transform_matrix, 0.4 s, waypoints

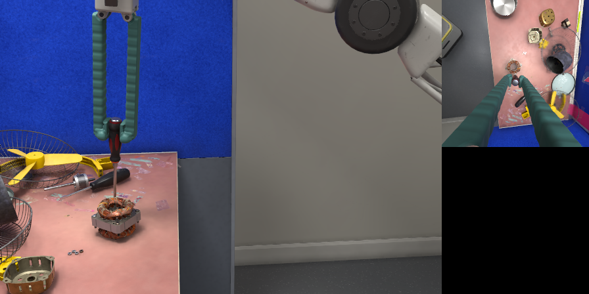R 1119 343 990, 10 3 -99, 81 57 10, 25. Camera 246 1014 1363, 60 -71 -36, -77 -64 0
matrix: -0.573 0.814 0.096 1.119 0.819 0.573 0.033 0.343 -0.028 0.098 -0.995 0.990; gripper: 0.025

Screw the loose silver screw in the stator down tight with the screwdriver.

matrix: -0.951 0.293 0.095 1.118 0.296 0.955 0.026 0.343 -0.083 0.053 -0.995 0.989; gripper: 0.001
